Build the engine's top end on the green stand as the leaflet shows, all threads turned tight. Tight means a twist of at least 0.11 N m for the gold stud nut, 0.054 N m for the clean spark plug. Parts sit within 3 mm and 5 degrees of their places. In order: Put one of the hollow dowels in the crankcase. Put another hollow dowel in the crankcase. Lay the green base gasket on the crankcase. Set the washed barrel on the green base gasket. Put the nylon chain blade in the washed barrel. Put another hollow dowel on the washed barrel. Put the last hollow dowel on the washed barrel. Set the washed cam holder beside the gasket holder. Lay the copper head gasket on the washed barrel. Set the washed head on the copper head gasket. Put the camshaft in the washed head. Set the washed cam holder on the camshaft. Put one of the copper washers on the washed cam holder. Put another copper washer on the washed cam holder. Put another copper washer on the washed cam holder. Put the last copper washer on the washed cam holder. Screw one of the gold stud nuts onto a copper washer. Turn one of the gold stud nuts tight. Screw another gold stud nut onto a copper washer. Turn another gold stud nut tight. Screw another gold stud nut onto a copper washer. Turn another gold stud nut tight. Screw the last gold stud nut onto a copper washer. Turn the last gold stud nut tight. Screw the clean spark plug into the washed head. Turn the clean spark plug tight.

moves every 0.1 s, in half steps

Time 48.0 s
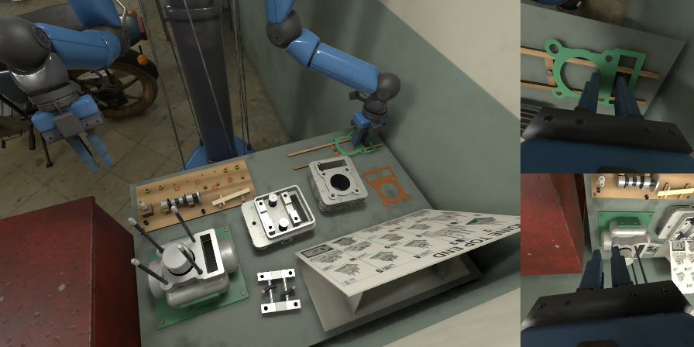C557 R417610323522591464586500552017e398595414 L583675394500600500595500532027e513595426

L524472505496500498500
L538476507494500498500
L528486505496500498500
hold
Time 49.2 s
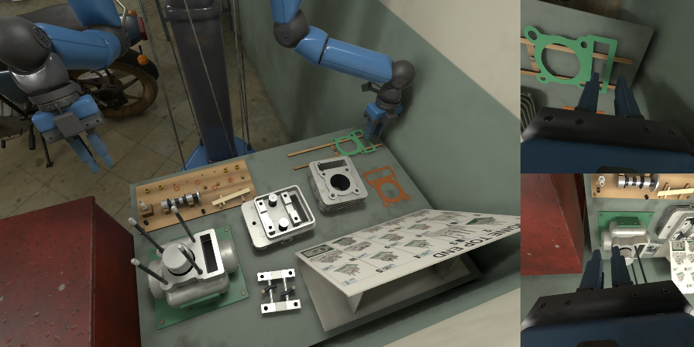C557 R417610323522591464585500552017e398595414 L592670396502600495595500532027e518594425

hold
hold
hold
hold
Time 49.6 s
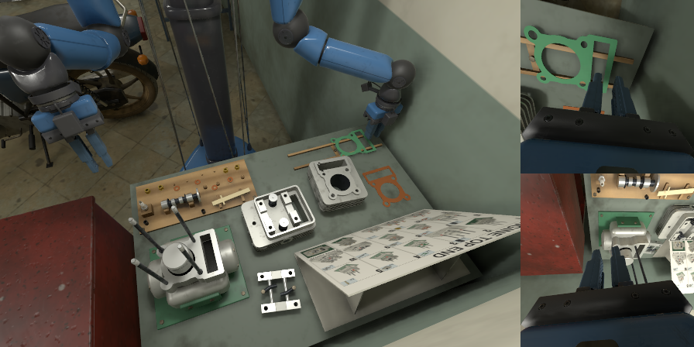C557 R417610323522591464586500552017e398595414 L592669396502600495595500532019e518594425

L502500501
hold
hold
hold
L498510499
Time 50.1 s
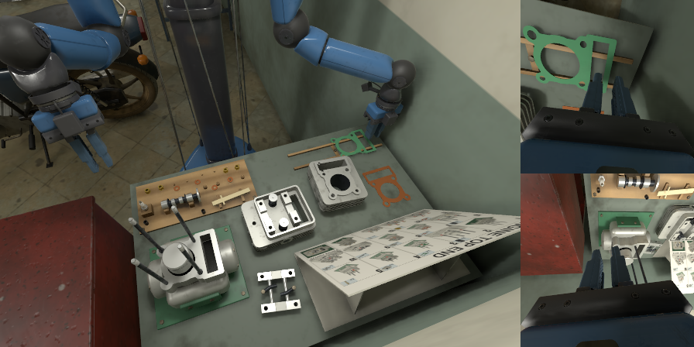C557 R417610323522591464586500552017e398595414 L593670396502600495595500532019e518594425

L498520499499500502500
L497526501499498502500
L499526502
L499522502
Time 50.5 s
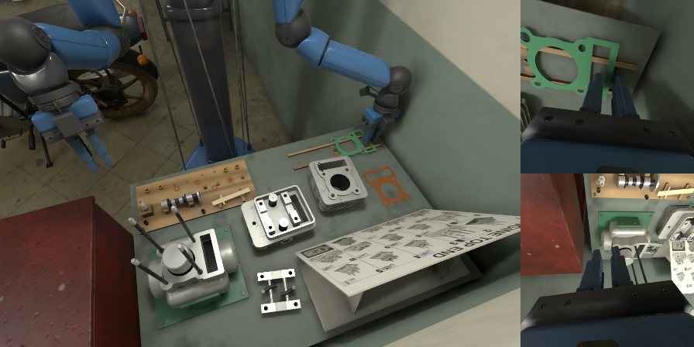C557 R417610323522591464586500552017e398595414 L592675396501600495594501533019e519594425

L500516500
L500508500
hold
hold
L500500500500500500481
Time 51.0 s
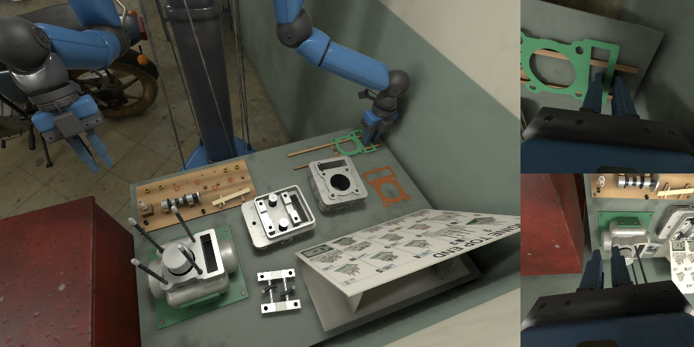C557 R417610323522591464586500552017e398595414 L592677396501600495594501533019e520594425

hold
hold
L500498500
hold
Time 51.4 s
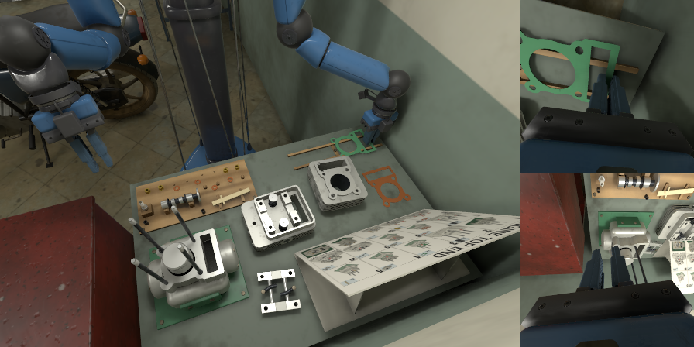C557 R417610323522591464586500552017e398595414 L592677396501600495594501533008e520594425

hold
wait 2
L500486500
L501470498
L506462485501502498500
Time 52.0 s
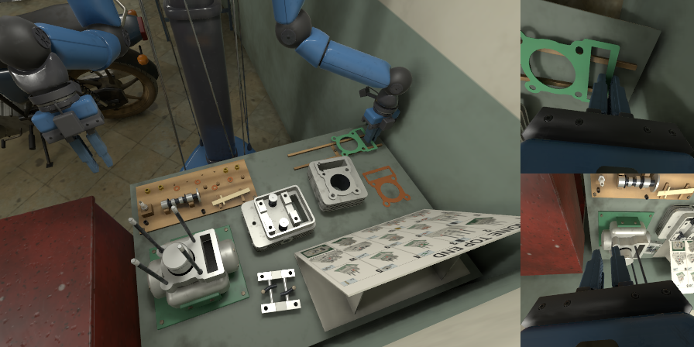C557 R417610323522591464586500552017e398595414 L592674396501600495594501533008e519594425

L514458467502502496500
L523450444500500494500
L526442426499502493500
L521438416498500495500
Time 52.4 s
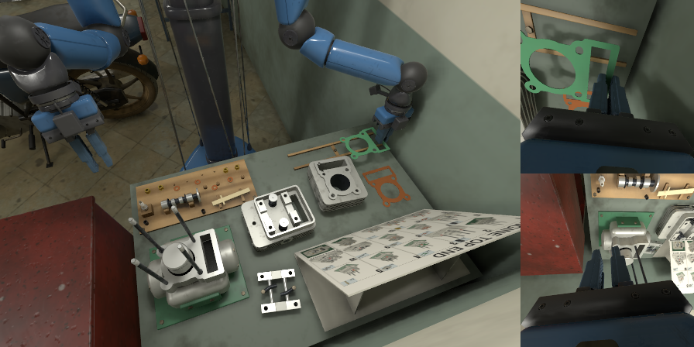C557 R417610323522591464586500552017e398595414 L597663384506600495595496531008e522593422

L515440411498498495500
L509442409497498497500
L501442408496498498500
L492444408496498498500
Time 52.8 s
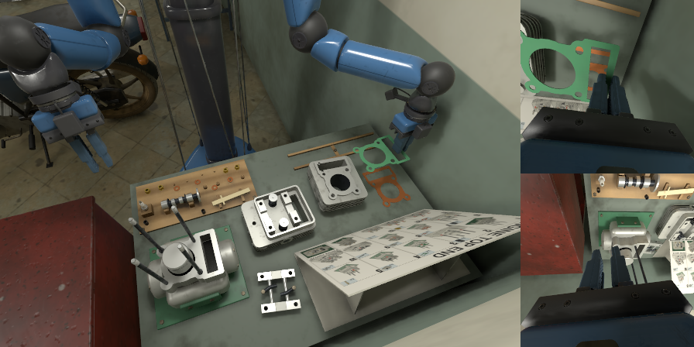C557 R417610323522591464586500552017e398595414 L599651366509599494594494533008e529590414

L486444408496498498500
L477446409496496500500
L470448410495496502500
L463450411495498502500
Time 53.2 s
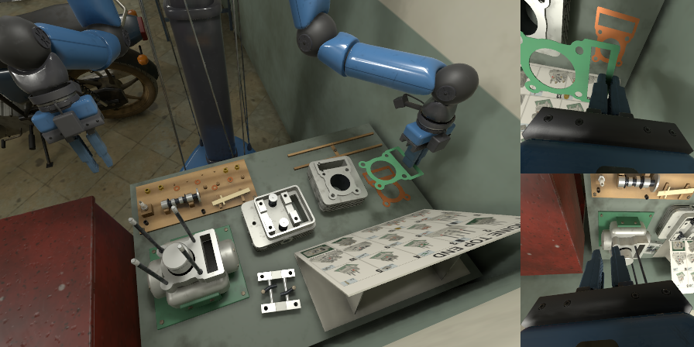C557 R417610323522591464586500552017e398595414 L595639346509599491593494535008e532587404

L455450415497498503500
L450452417497498503500
L444454421497498503500
L438454425498500506500
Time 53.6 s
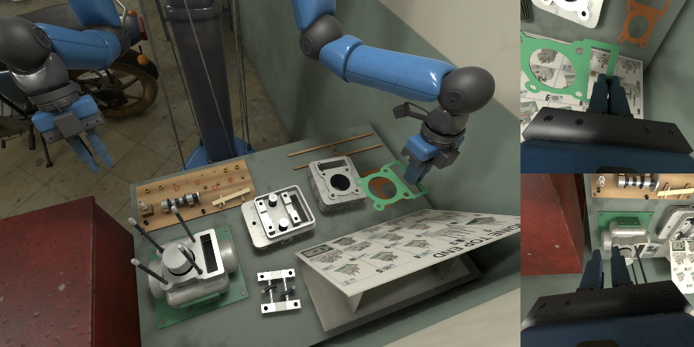C557 R417610323522591464586500552017e398595414 L585628327508599489593497537008e532583394

L432456427498500506500
L426458431498500506500
L422458438
L418460441500500504500
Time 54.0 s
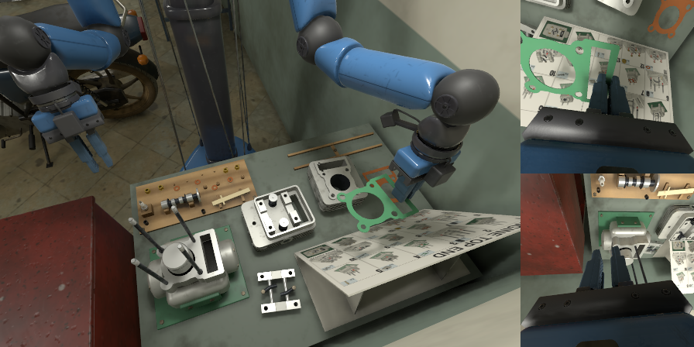C557 R417610323522591464586500552017e398595414 L567617309504599488593500537008e529579385

L416462446500500504500
L412466451500502504500
L408468456500502504500
L404468461500502504500
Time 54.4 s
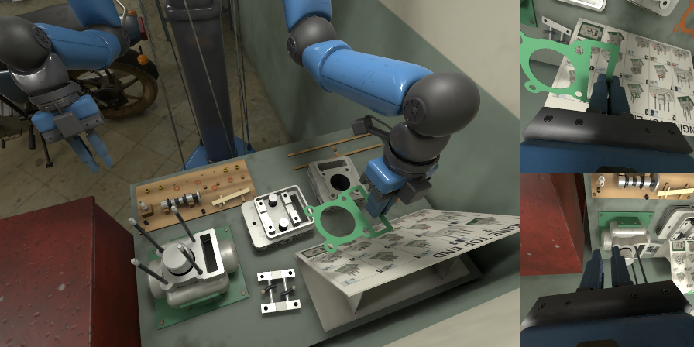C557 R417610323522591464586500552017e398595414 L548610297501599488593503537008e523576377

L402470465502502505500
L400474470503502503500
L396476475501504503500
L395480481501504503500
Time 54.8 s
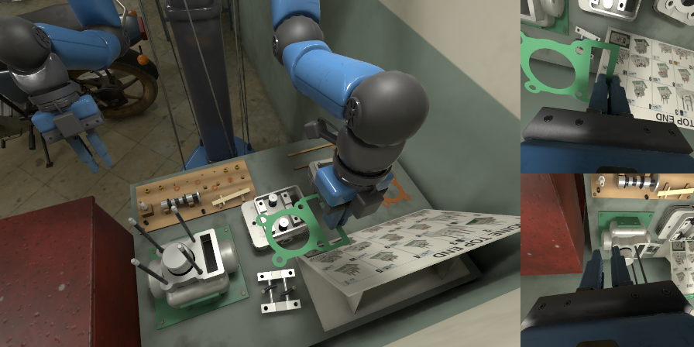C557 R417610323522591464586500552017e398595414 L525604290499599490594505535008e514572371

L396482486504502502500
L393486491504502502500
L394488496503502499500
L394492500503504499500
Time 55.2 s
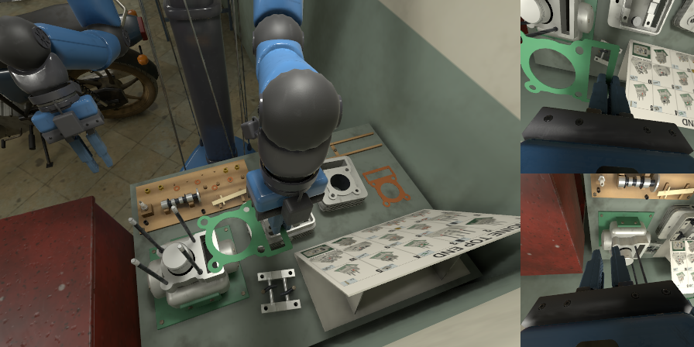C557 R417610323522591464586500552017e398595414 L502601288499600492594504533008e504570367

L393496504503504499500
L397500508503502499500
L405502511503502497500
L428504512
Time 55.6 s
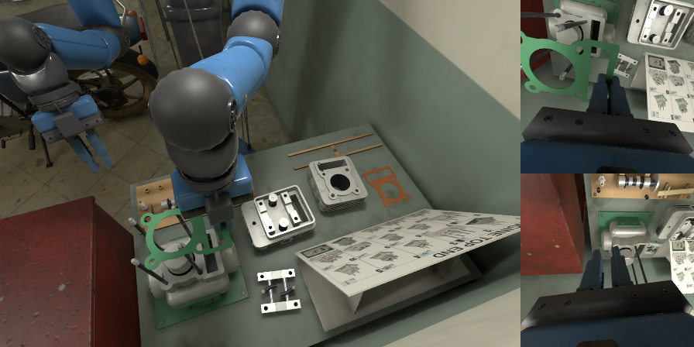C557 R417610323522591464586500552017e398595414 L479601289501600495595501531008e493568366

L453504509501502498500
L479502504
hold
hold
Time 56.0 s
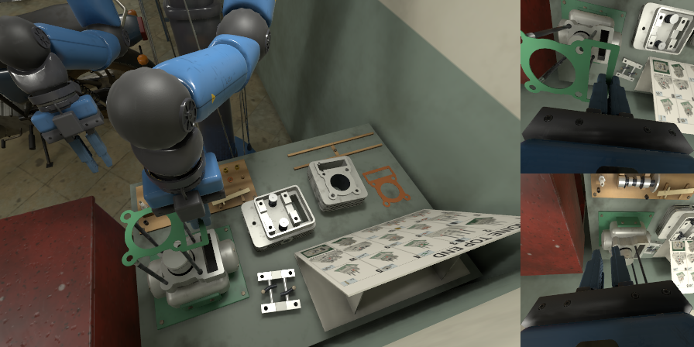C557 R417610323522591464586500552017e398595414 L472601290502600495595500531008e489567367

hold
L500508500499500502500
L498516499
L500520500
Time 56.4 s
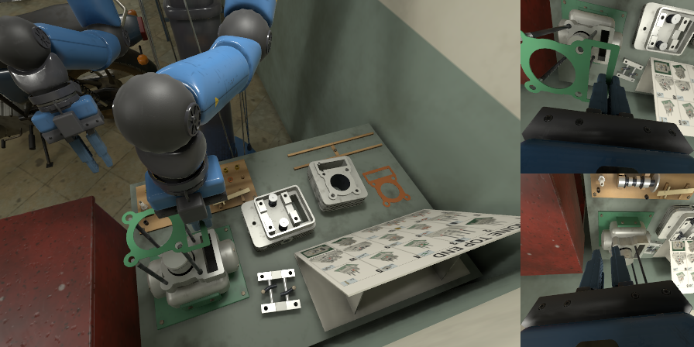C557 R417610323522591464586500552017e398595414 L472603290501600495595501531008e490568367

L500522500
L502532501
L500546500
L500564500
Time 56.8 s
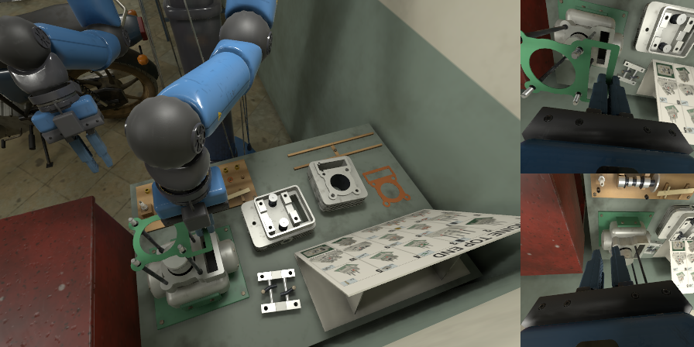C557 R417610323522591464586500552017e398595414 L472609290501600495595501531008e490569368

L499580502
L499588502
L500588500
L500584500
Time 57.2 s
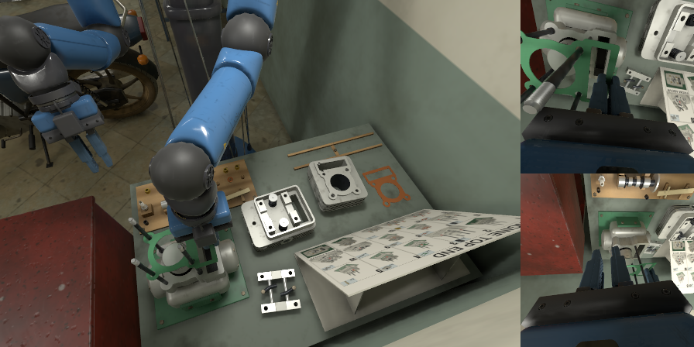C557 R417610323522591464586500552017e398595414 L472630290501600495595501531008e491571370

L500576500
L500556500
L500536500
L502526501
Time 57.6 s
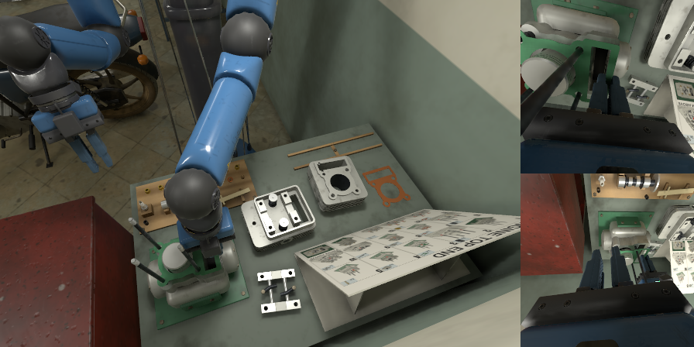C557 R417610323522591464586500552017e398595414 L472643290501600495595501531008e490570369

L502520501
L500512500
L500506500
L497504501
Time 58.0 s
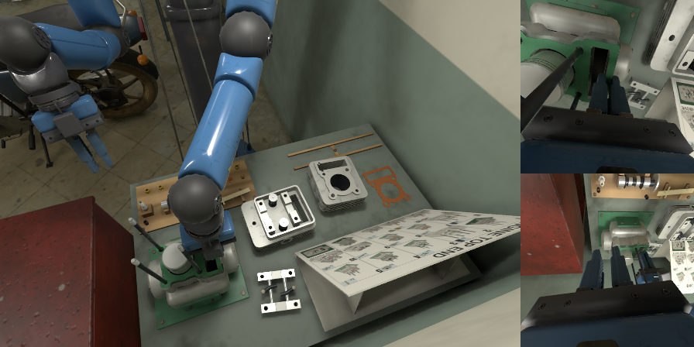C557 R417610323522591464586500552017e398595414 L472646290501600495595501531008e490570369

L496502500
hold
L500500500
hold
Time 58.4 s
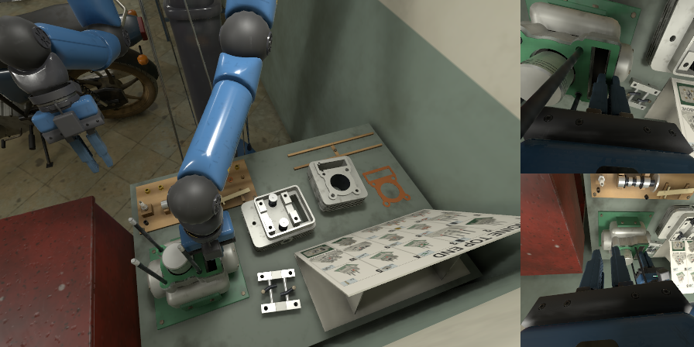C557 R417610323522591464585500552017e398595414 L472647290501600495595501531008e490569368

hold
hold
L502500501500500500510
L502500501500500500507
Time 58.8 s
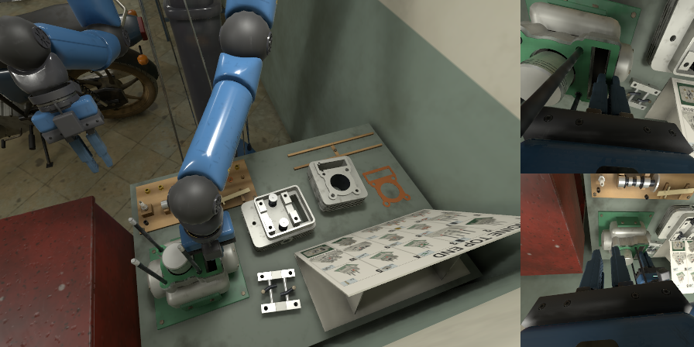C557 R417610323522591464586500552017e398595414 L472647290501600495595501531008e490569368

hold
hold
hold
hold
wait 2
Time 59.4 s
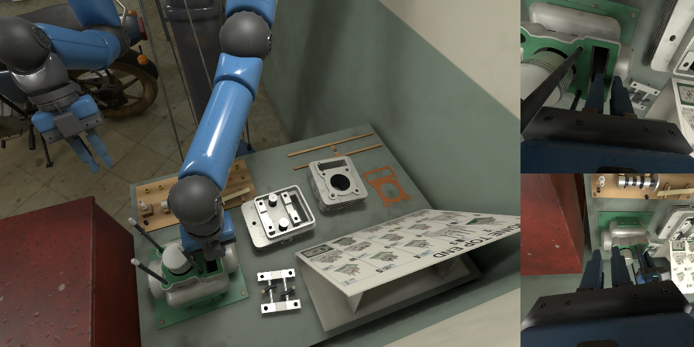C557 R417610323522591464586500552017e398595414 L472647290501600495595501531015e490569368

hold
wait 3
L501484503500500500510
L507470503
L527470509
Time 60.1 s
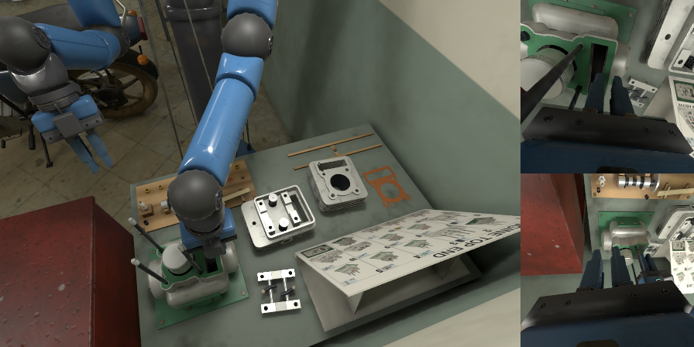C557 R417610323522591464586500552017e398595414 L474643290501600495595501531015e491571370

L548476515
L559486524500496500500
L561492531500490500500
L557502540501480498500
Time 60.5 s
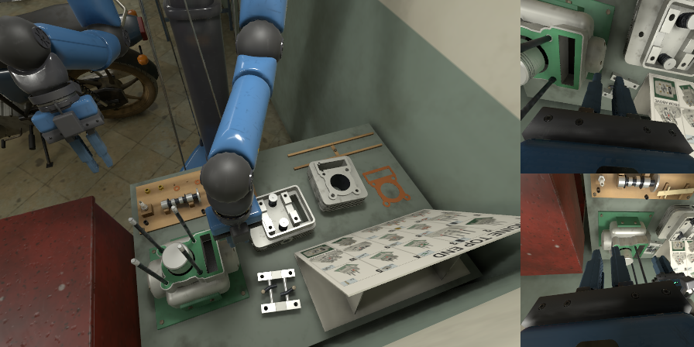C557 R417610323522591464585500552017e398595414 L486640296501600495593501536025e497578377

L554510548499472497500
L555514555499466497500
L558514560501464498500
L559514561501464498500
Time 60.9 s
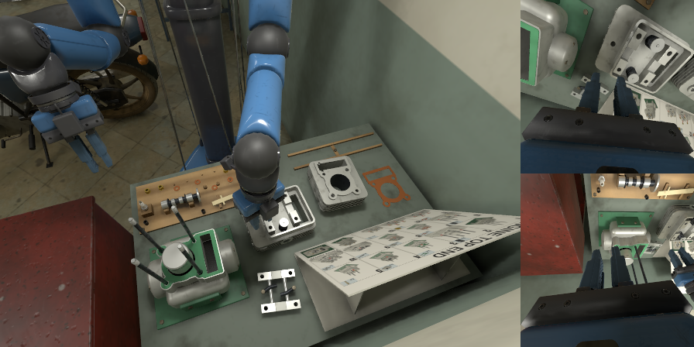C557 R417610323522591464585500552017e398595414 L499643309504600495581500559025e502586390

L562514560499464497500
L562514560499464497500
L559516561501464498500
L558516560501464498500
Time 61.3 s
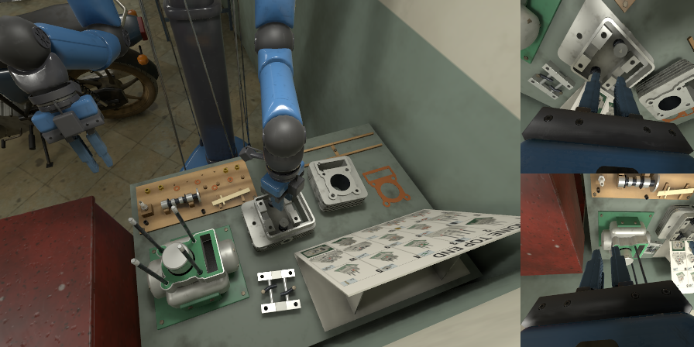C557 R417610323522591464585500552017e398595414 L512646323506600496561499579025e506591403

L560514559499464497500
L560514559499464497500
L560514559499464497500
L560514559499464497500
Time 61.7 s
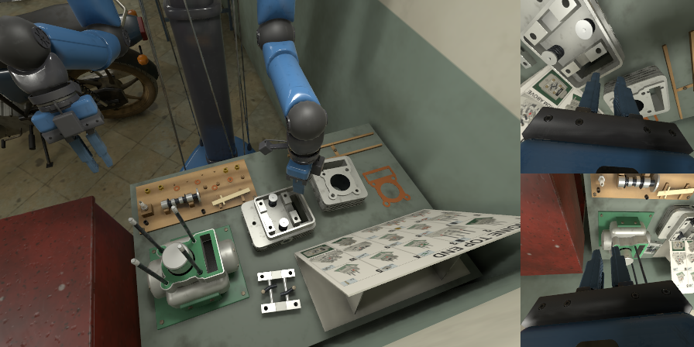C557 R417610323522591464585500552017e398595414 L526649336509600497537500593025e507594415

L559514561501464498500
L559514561501464498500
L558514560499464497500
L558514560499464497500
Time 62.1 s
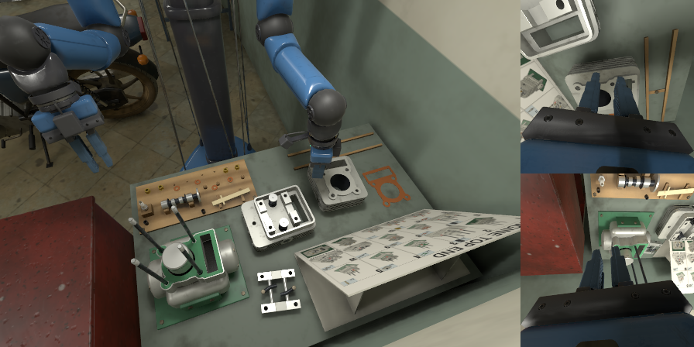C557 R417610323522591464585500552017e398595414 L539653350510599499510500600025e507595425

L558514560501464498500
L558514560501466498500
L554512554500468496500
L540508540499476497500
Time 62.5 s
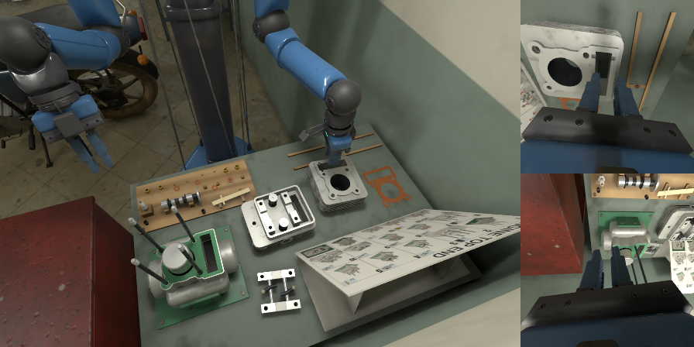C557 R417610323522591464585500552017e398595414 L551656362512599502484500599025e505595431

L526504526501484498500
L512502513
hold
L500500500500500500500
hold
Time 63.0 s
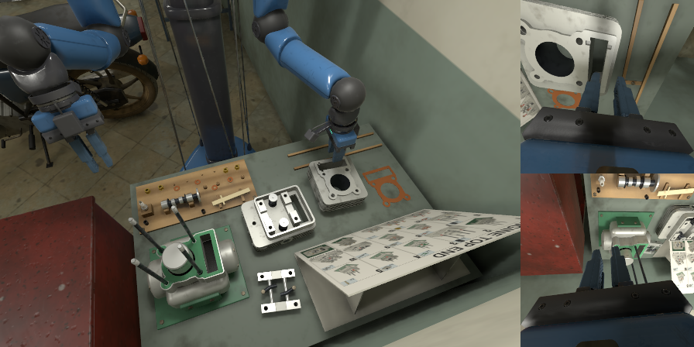C557 R417610323522591464586500552017e398595414 L553656365512599502479500598025e504595431

L500502500
L500514500
L501528498
L501542498
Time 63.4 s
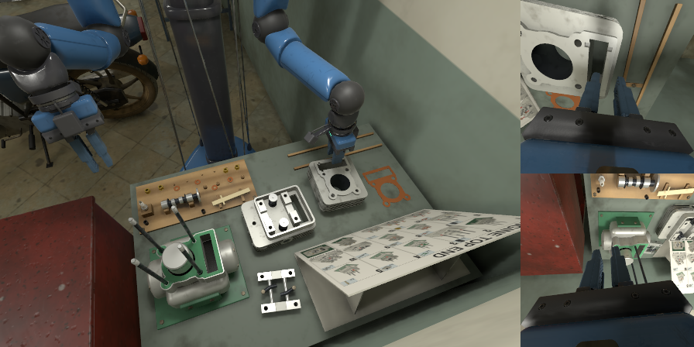C557 R417610323522591464586500552017e398595414 L553659365512599503479500598025e505595431

L501550498
L502548501
L502538501
L500528500
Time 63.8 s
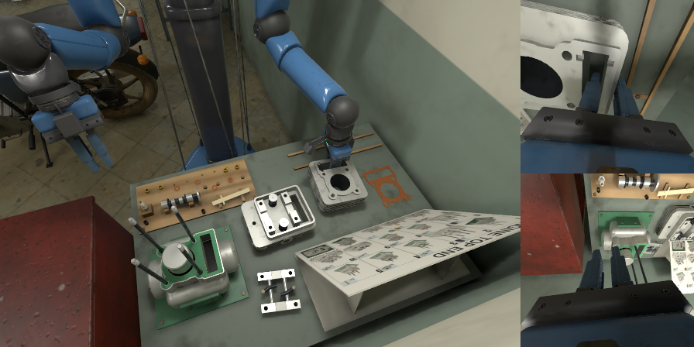C557 R417610323522591464586500552017e398595414 L553670364512599503479500598025e505595430

L500520500
L499510502
L500502500
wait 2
L500500500500500500475
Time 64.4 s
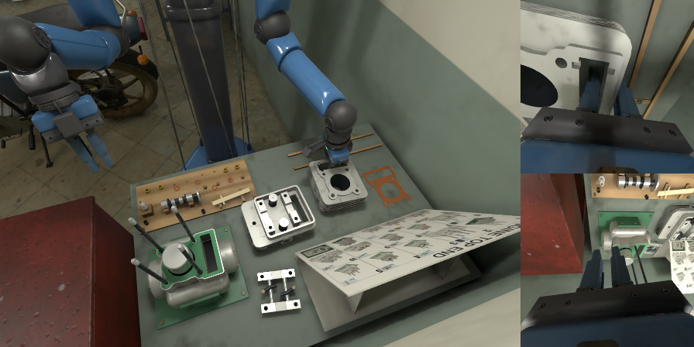C557 R417610323522591464586500552017e398595414 L553673364512599502479500598025e506595429

hold
hold
hold
hold
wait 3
